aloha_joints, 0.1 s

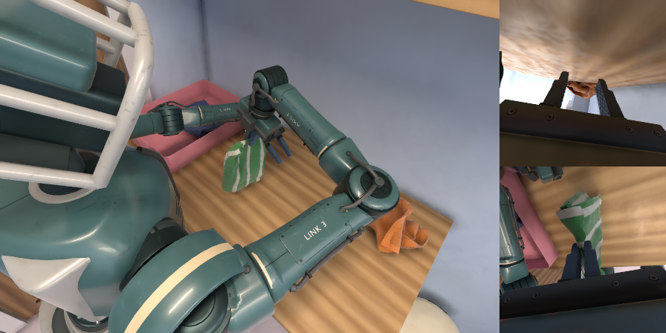R joints 92 15 -78 93 -86 86 83, 438 52 986, 3 29 -96, -8 -95 -29, 7. L joints 64 15 -63 37 -65 71 93, 608 45 805, -3 -81 -58, 100 -3 0, 45. Torso joints 331. Base. Camera 19 -340 1475, 50 47 -72, 70 -72 2
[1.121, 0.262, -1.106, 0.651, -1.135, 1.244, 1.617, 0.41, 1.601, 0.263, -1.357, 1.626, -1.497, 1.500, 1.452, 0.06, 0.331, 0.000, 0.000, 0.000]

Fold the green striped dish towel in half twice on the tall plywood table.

[1.121, 0.262, -1.106, 0.652, -1.135, 1.243, 1.617, 0.41, 1.585, 0.216, -1.356, 1.602, -1.514, 1.460, 1.455, 0.04, 0.331, 0.000, 0.000, 0.000]
